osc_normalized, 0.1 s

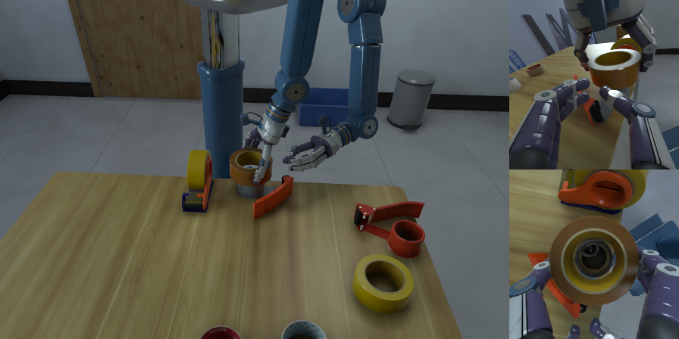R 371 -256 89, -20 -34 -92, -86 50 1, 106, tips 0 -63 146, 12 61 147, -12 61 147. L 436 -175 94, -21 -96 -20, -93 26 -25, 13, tips 0 16 145, 12 -14 146, -12 -14 146. Camera 969 -777 671, -60 53 -60, 66 75 1

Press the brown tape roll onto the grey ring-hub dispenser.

[0.000, 0.000, 0.000, 0.000, 0.000, 0.000, -0.46, 0.000, 0.000, 0.000, 0.000, 0.000, 0.000, 0.000, 0.000, 0.000, -0.005, -0.017, -0.032, 0.000, 0.000, 0.000, 0.78, 0.000, 0.000, 0.000, 0.000, 0.000, 0.000, 0.000, 0.000, 0.000]
